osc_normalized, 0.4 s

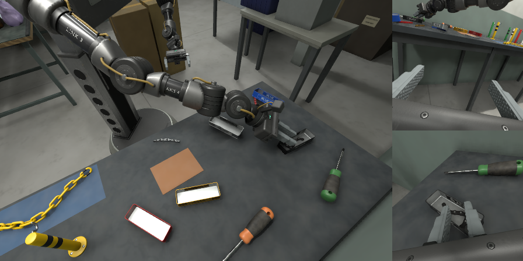R 855 -339 42, 87 -7 -48, -8 -100 0, 24. L 340 94 -16, 38 -92 -7, -92 -38 0, 110. Camera 668 -718 507, -19 59 -78, 97 23 -6

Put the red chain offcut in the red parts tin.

[-0.057, 0.075, 0.081, 0.007, 0.012, -0.042, 0.13, 0.000, 0.000, 0.000, 0.000, 0.000, 0.000, -1.00]
